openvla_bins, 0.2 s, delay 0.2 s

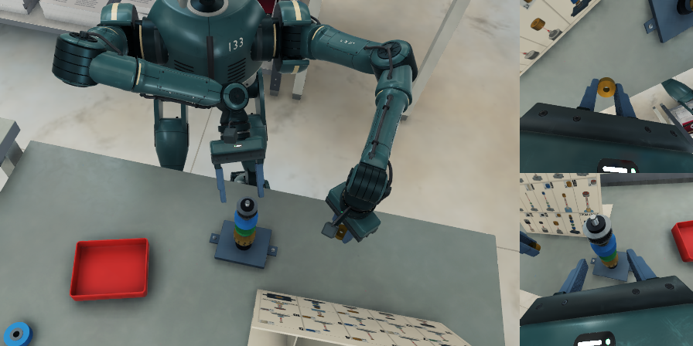R -39 46 1000, 10 98 14, -98 13 -15, 71. L 180 127 1013, -7 52 85, -55 -73 41, 29. Base. Camera 1037, 7 -53 -84

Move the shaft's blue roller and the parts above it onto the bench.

128 128 128 128 128 128 165 129 128 129 128 128 128 46 128 128 128
